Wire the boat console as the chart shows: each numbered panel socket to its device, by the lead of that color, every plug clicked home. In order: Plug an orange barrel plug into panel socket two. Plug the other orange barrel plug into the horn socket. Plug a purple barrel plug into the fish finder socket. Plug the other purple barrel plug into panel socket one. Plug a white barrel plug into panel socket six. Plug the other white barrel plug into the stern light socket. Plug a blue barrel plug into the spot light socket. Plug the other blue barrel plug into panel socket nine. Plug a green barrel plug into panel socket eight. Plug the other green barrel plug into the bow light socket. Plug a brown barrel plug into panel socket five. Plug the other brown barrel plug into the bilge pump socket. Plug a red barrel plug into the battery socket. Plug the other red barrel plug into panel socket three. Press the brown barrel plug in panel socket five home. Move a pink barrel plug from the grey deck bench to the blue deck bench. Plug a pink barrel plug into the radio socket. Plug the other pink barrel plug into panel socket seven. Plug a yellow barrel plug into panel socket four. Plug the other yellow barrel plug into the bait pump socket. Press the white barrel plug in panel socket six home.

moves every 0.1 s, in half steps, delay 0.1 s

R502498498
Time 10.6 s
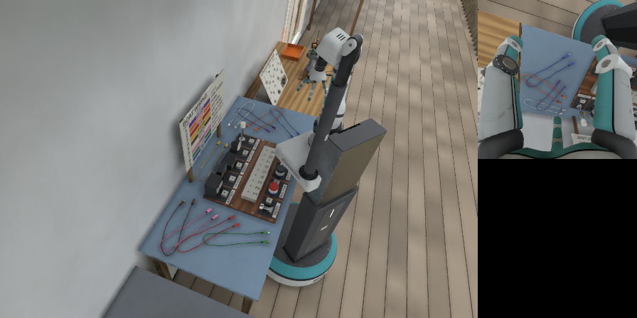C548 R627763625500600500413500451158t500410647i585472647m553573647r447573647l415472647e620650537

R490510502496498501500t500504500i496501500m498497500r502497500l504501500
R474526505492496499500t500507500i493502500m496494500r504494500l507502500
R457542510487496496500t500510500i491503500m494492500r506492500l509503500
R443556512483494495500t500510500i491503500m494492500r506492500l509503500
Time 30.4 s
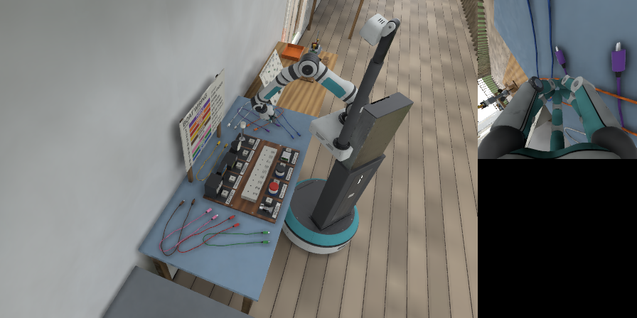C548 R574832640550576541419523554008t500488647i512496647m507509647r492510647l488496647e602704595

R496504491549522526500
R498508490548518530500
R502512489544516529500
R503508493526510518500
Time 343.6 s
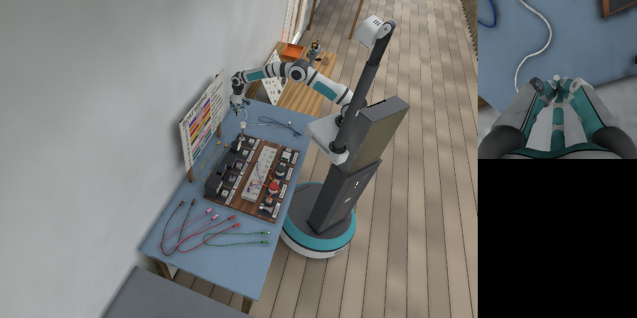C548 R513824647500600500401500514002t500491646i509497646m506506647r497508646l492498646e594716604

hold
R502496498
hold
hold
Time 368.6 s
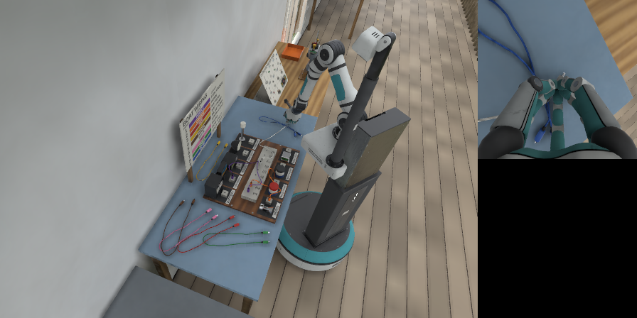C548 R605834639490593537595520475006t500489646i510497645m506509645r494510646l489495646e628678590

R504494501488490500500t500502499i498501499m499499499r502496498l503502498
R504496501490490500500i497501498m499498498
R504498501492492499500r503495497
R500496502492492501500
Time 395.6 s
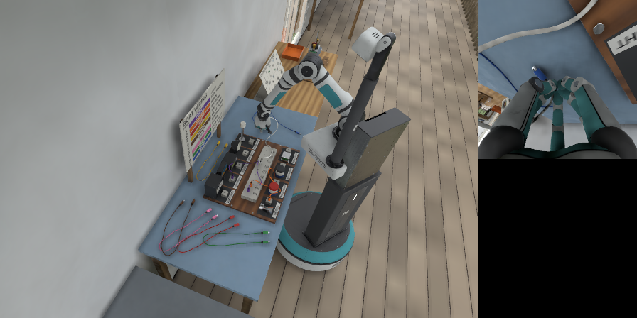C548 R556836619507594534412490546005t500490646i510497646m506508645r494511646l489495646e598690573

R507502515463500507500
R507504515461500507500
R506504513457500508500
R506506513455500508500
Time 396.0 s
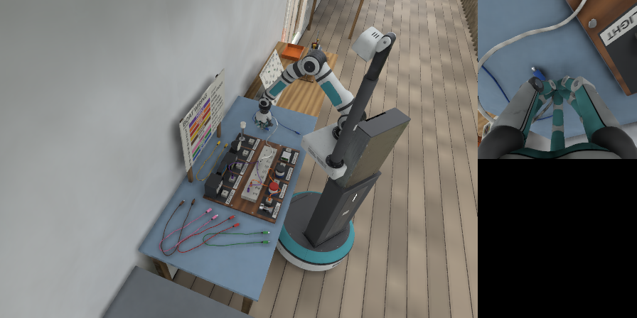C548 R556834621502600509412498548005t500490646i511496646m506508645r495511646l489495646e603689581

R504508513463500509500
R505510515491500504500
R504500513514500499500
Rt500499501i501500501m502502502r499501501l499500501
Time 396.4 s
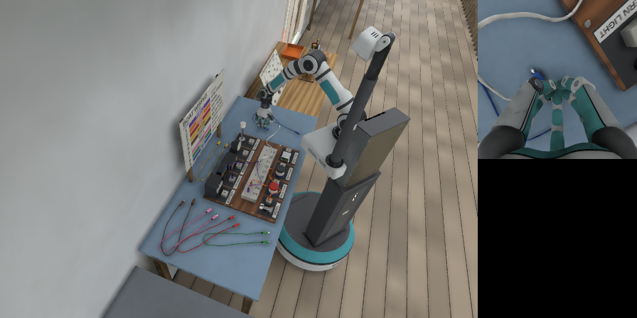C548 R557836624498599487412504548004t500490646i511497646m506508645r493509646l489496646e605694589

R502496500504500499500t500499500i499500500m501501501r501500500l501500500
Rt500499500i500500501r500500501l501500500
Ri498500500r501499500
Rt500502500i497501500m499498500r501498500l503501500
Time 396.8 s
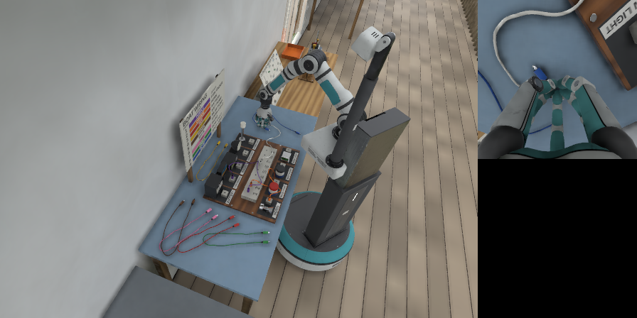C548 R557836625499600493412503548008t500488646i512496647m507510646r493510647l488496647e605693588

Rt500505500i494502499m497496500r504495499l506502499
Ri493502501
Rt500506499i492503501m496494501r505494501l508503501
R502496500t500504498i491503498m495493500r505493500l509503499
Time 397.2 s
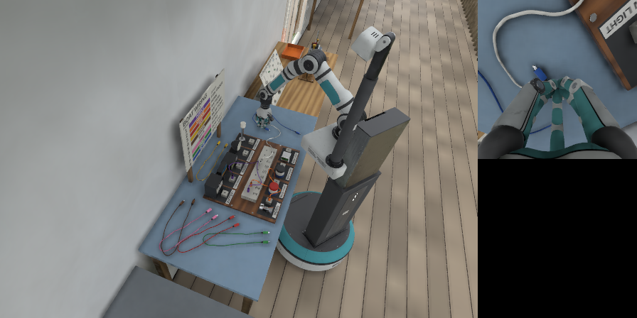C548 R557836625499600493412502548005t500490648i511497649m506509648r493509648l489496648e605693588

Rt500507497i489503494m494492495r506492495l510503494
R504496499t500508496i488504494m494492493r506492492l510503492
R504496499
R502496500t500506496r505493494
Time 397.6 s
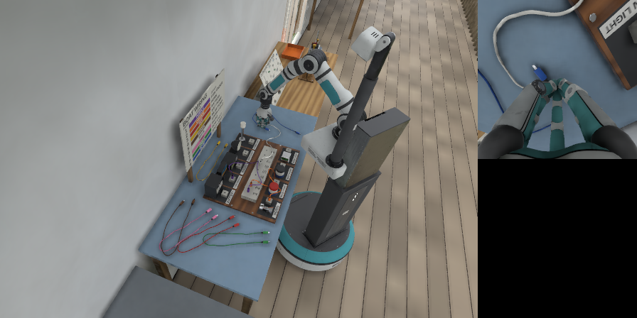C548 R557835625499600493412502548003t500491648i510497651m506508649r494508649l490497650e605692588

Rt500506497i489504495l509503495
Ri490504495
Rr505492495
Rm494493495l508504495
Rt500505497
Ri491503495r504492495
R502496500l508503495
R502490500t500505497m494492495
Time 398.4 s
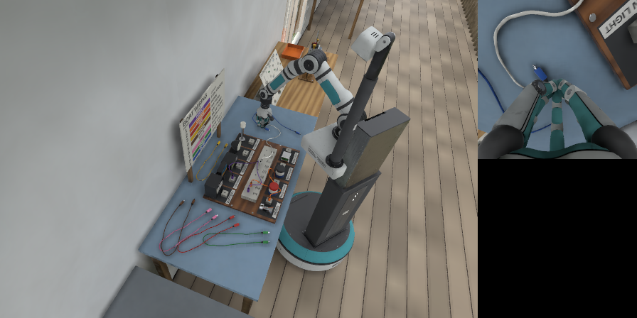C548 R557835625499600493412502548003t500492647i509498651m505508648r493508649l489497649e605692587

R504484499i491504495r505492495
R504476499i492504495m493493495l507504495
R504474499
R502482498t500504496r506492495
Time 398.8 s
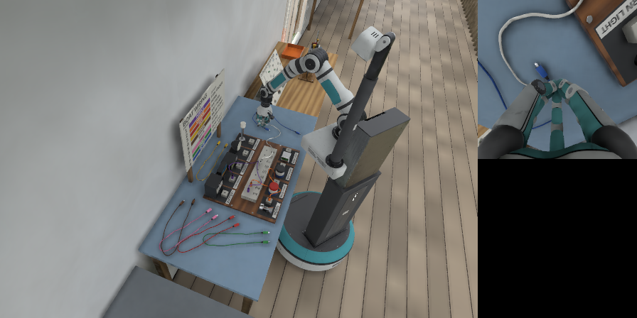C548 R557831625499600493412502548003t500492647i510498651m504508648r493508648l489497648e607690587

Rt500504497
Ri492504496r505492495
Ri493504496l506503496
Rt500503498i494503496m495493496r505493496
Rt500498499i500501498m499498497r501498497l500502498
Rt500490499i510498498m504505498r495505498l491499499
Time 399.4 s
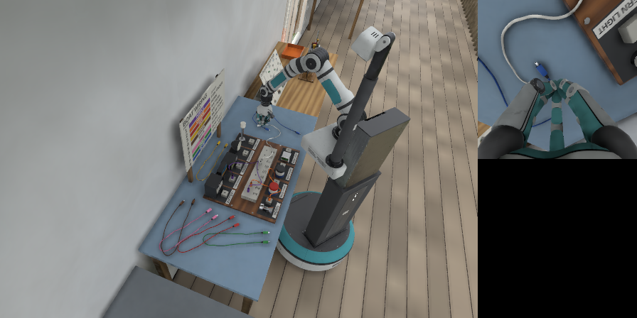C548 R557830624499600493412502548003t500491646i510497650m504508648r492508648l488497648e607689586

Rt500486499i514497497m507509498r493509498l487498499
Rm506509500
Rt500495500l494498500
Rt500499501i502499500m502503501
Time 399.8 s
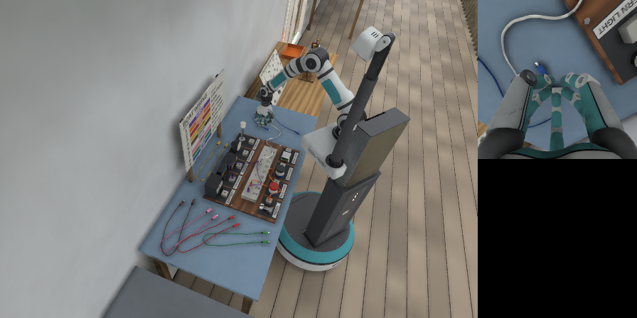C548 R557830624499600493412502548025t500477645i522495647m510516646r486515646l477495647e607689586

R502496500r500501501l501499500
R502492500t500501501m501500500r501501500
R502488500i499499500l502500500
R504486499i499499500r501500500
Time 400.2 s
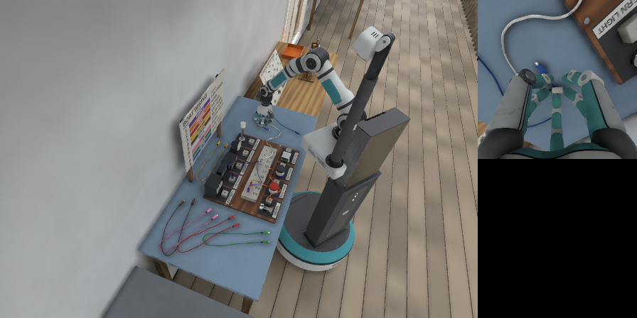C548 R557829625499600493412502548028t500478646i523494647m512517647r486517647l477494647e608689585

R504482499i498500500l501500500
R502480500
R502478500i499500500
R502480500i499500500m501500500r501500500l501500500
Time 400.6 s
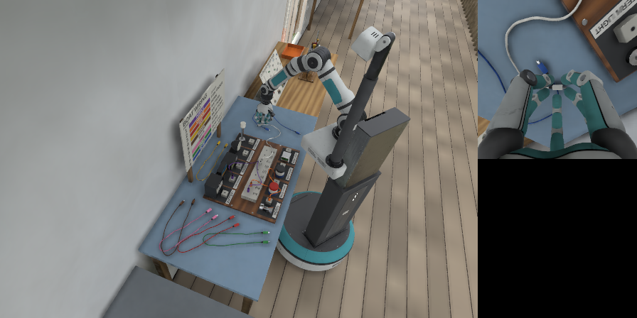C548 R557826625499600493412502548027t500478647i521494647m512517647r486517647l478494647e609686584

hold
hold
hold
R511500514489518506500
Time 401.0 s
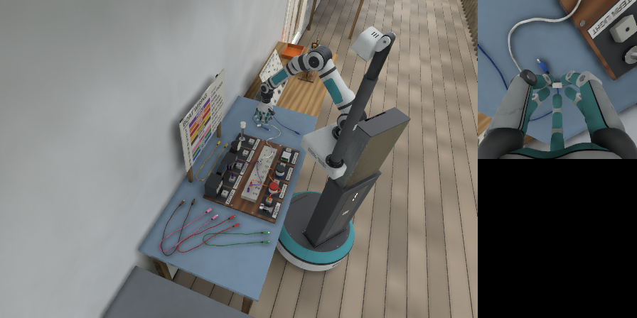C548 R557824625499600493412502548027t500478647i521494647m513517647r487517647l479494647e609686584

R518504529476536515500
R521506535471542518500
R520504529471540520500
R517502525471540521500
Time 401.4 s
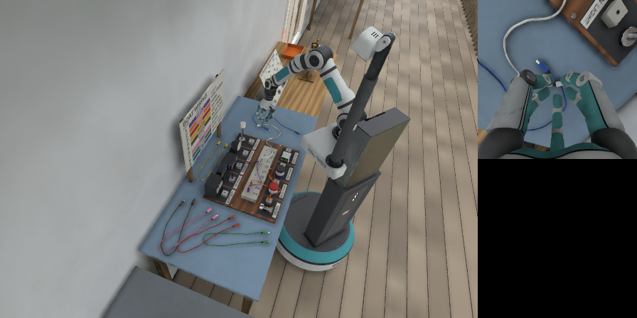C548 R559825629488597480424504565027t500478647i521494647m513517647r487517647l479494647e613688591

R516504523471540521500
R516506523474538523500
R516508523474538523500
R518512523474540525500
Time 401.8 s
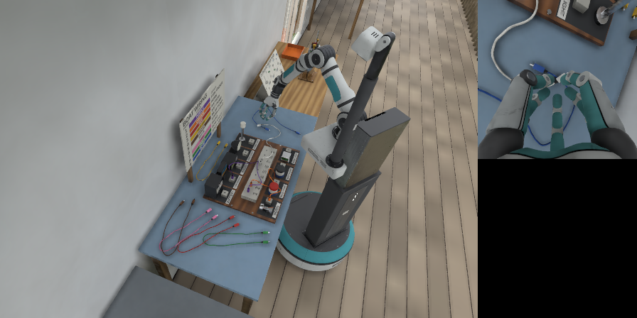C548 R561826634465588467446510583027t500478647i521494647m513517647r487517647l479494647e620693600

R516518521474538525500
R513526516479532520500
R510530510484524515500
R507518505491514508500
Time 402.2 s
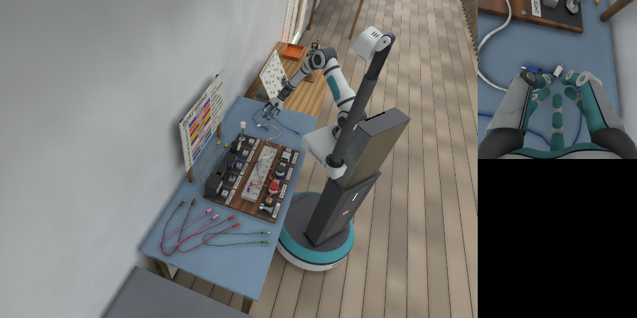C548 R563830639442573465468519593027t500478647i521494647m513517647r487517647l479494647e625700609

hold
R502498500500500502500
hold
hold
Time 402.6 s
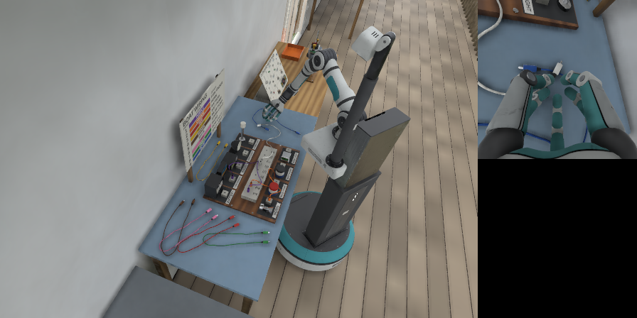C548 R564832640437569466473522594027t500478647i521494647m513517647r487517647l479494647e626703611

R485504484t500499500i502499500m501502500r499502500l499499500
R469512473500498498500
R469516475t500499500
R479514484
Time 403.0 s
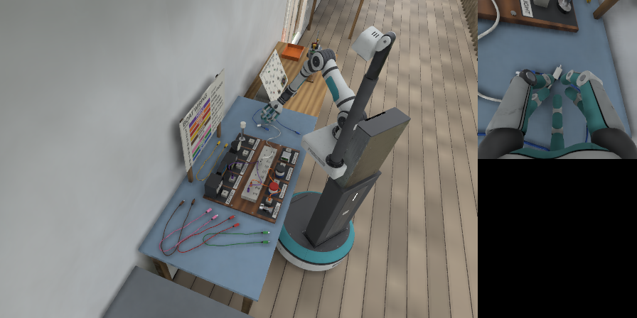C548 R560834637437570465472522593029t500477647i522493647m513518647r487519647l478493647e624704611

R483514485500500502500
R483514485
R488516490
R495516495t500502500i497501500m499498500r501498500l502500500
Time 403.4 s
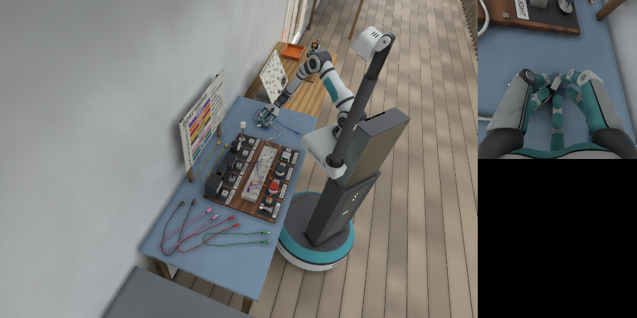C548 R555837634437570465472522593031t500477647i523493647m514519647r486519647l478493647e620706610

R500512498t500505500i494502500m497495500r503495500l505502500
R502508498t500508500i491503500m495493500r505493500l508503500
Rt500508500i494502499m496495499r505492500
R502502500i494502499m496495499r500498500l502501500
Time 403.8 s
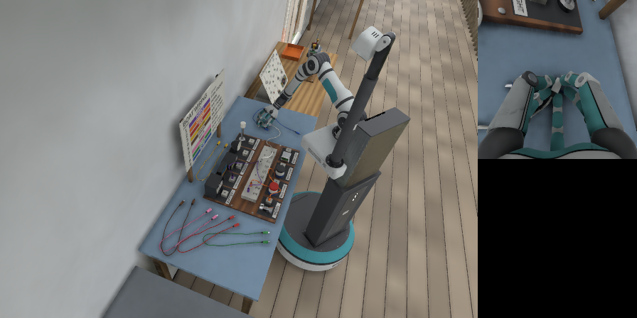C548 R555841633437570465472522593018t500483647i516495647m510514647r491514647l485494647e619709611

Rt500502499i498500499m499499499r500498499
R504500499t500502498i494502497m497496497r502495497l505504497
R504500501t500504497i492502496m496494496r504492496l507505496
R504498501i493502496l507504496
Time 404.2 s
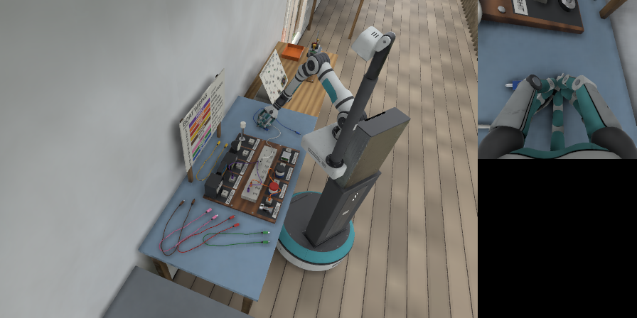C548 R555841633437570465472522593011t500487646i512496646m508511646r493513646l487494646e619709611

R504496501m497495497r503493496
hold
R504498499
hold
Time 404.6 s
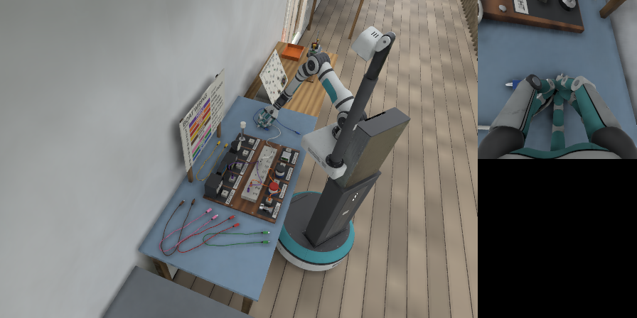C548 R555841633437570465472522593008t500488645i510496645m506509644r495512645l488494646e619709611

hold
hold
hold
R502496500
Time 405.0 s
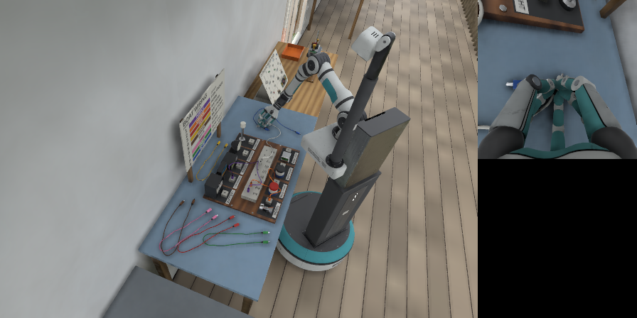C548 R555841633437570465472522593007t500488645i510496645m506509644r495512645l488494646e619709611

R502492500
R502486498
R502482500499498496500
R503476506497490482500
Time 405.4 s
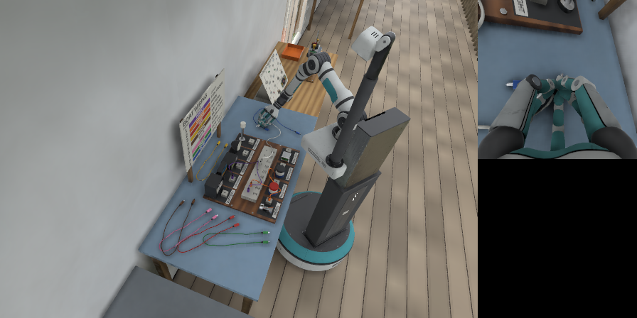C548 R555839633438570465472522593007t500488645i510496645m506509644r495512645l488494646e620708611

R502470512497482464500
R505470515501480451500
R507474515508482446500
R506478513516486444500
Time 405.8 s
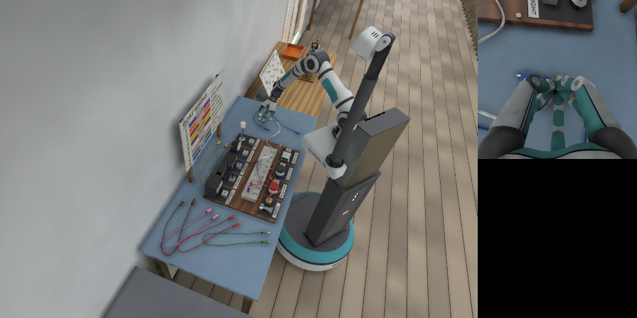C548 R557834636464584459468531590007t500488645i510496645m506509644r495511645l488494646e616704607

R506482509522490443500
R505488505526492444500
R504492501533494447500
R506494497538494450500
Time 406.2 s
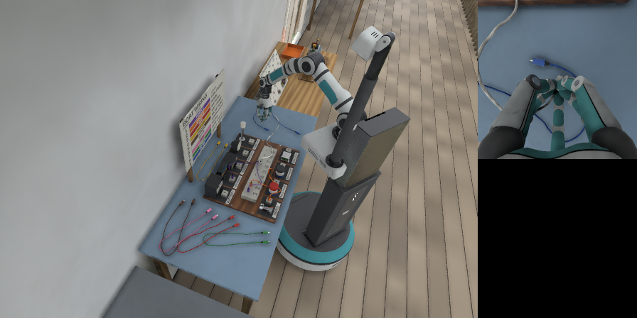C548 R558832638505596474474527593007t500488645i510496645m506509644r495511645l488493645e608703600

R503498493542494454500
R502504491545492457500t500503499
R504508487548490461500
R503512483551488466500
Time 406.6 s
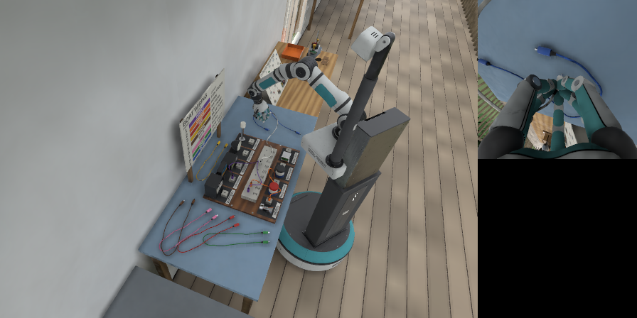C548 R560832638540591510474501597007t500488645i510496645m506509644r495511645l489493645e595705587

R501514484550486473500i495502497m497496498
R502508487532490484500l506505496
hold
R504500499504498499500r502493497
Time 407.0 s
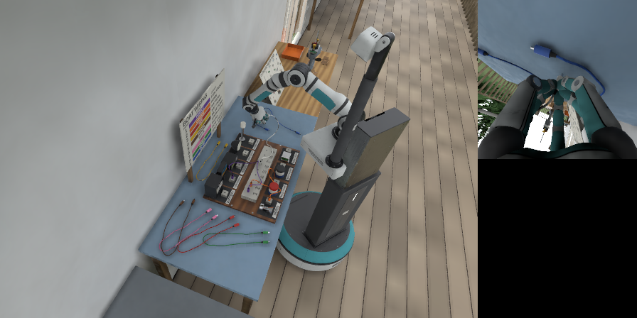C548 R560834636550580533467482593007t500489645i510496645m506509644r495511645l489493645e589708581

R504500499502500500500l506505497
hold
hold
Ri494502497
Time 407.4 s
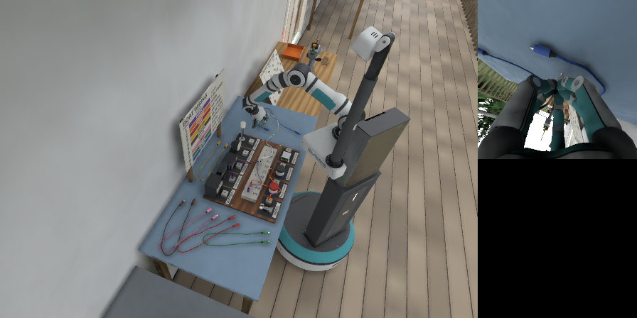C548 R560834636550580534467481592007t500489645i510496645m506509645r495511646l489494646e589708581

hold
R504502499498500502500i495502498
R504510499497500505500m498497498r501494497l505505497
R500512498497500505500i496502498l505504497
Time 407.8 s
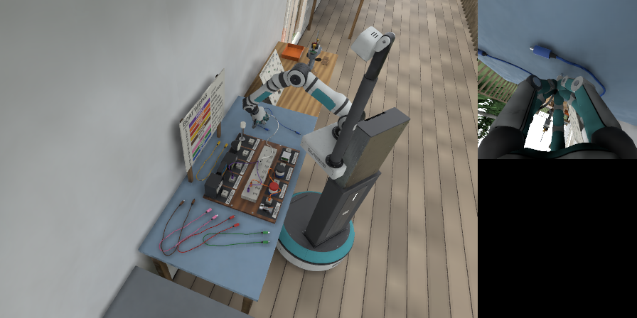C548 R560835636549580534467482592007t500488645i510496645m506509645r495512646l488494646e589708581

R495510495497500505500
R493504493495500507500t500502499i497501498m499497499r501494498l504504497
R493502493492500512500t500499500i500500499m501500500r499497499l502503498
R497500496486500521500t500498501i503499501m502502501r498499500l499502500
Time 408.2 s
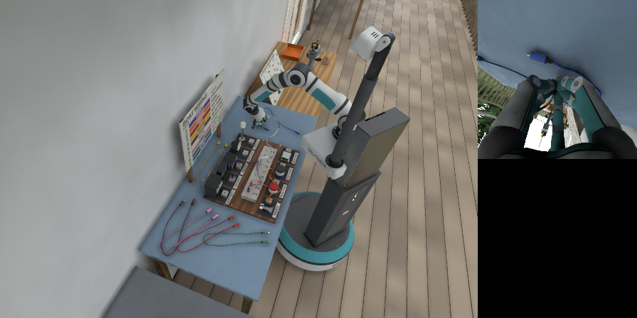C548 R558836635545584531468483593008t500488645i510497645m506509645r494512646l487494646e589708581

R504496499481500530500t500497501i503499501m502503501r498500500
R509494502478500535500m501502501
R509494502474500535500m501501501r499498500
R507496503481500528500
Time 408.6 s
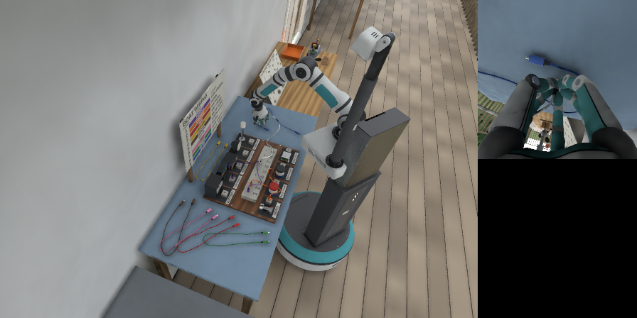C548 R558836635526595518470490595013t500485646i513496646m508511646r492514647l485495647e596701584

R504498501r499497500
Rl501502500
Rr499497499
Rr499496499
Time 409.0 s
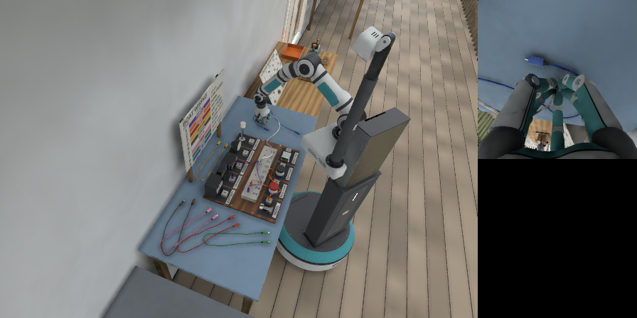C548 R558835635518598512471493596014t500485646i513495646m509512647r491513647l485494647e600697586

R504500499498500502500l502503499
R504500499492500512500
R506498501484500523500
R509496502479500530500r499496499l503503499
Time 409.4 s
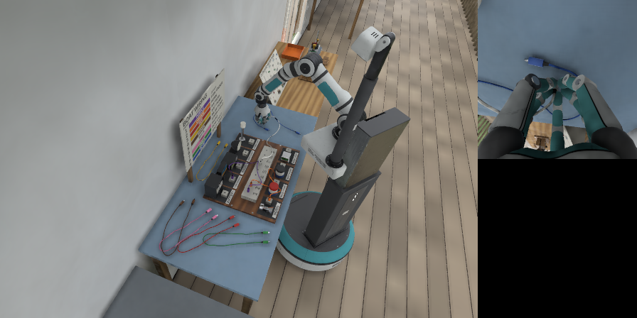C548 R558835635512599508471496596014t500485646i513495646m509512647r491513647l485494647e601696587

R511498504477500533500
R509498504479500532500r499496499l502504499
R509500504481500530500
R507500503486500521500l501504499
